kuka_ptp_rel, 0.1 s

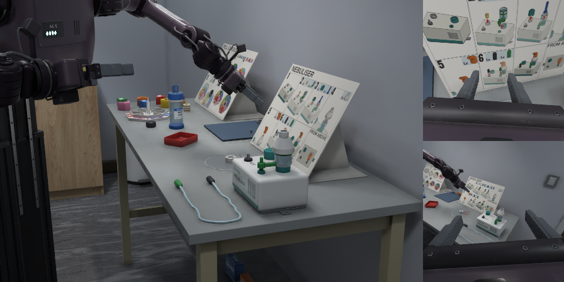R joints 7 91 -28 111 3 55 -123, 465 -217 1157, 24 97 -7, 94 -22 26, 110. L joints 96 113 -124 125 -17 -42 -76, 417 511 977, 64 40 -66, 52 -85 -1, 50. Torso joints 793. Base. Camera 1159 -995 1312, -50 82 -27, 86 51 -1

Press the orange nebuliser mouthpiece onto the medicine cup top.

R: PTP_REL {A1 0.01, A2 -0.11, A3 0.02, A4 -0.05, A5 -0.18, A6 0.00, A7 -0.13}
L: PTP_REL {A1 -0.27, A2 1.80, A3 1.74, A4 -2.67, A5 -2.17, A6 4.53, A7 -1.11}
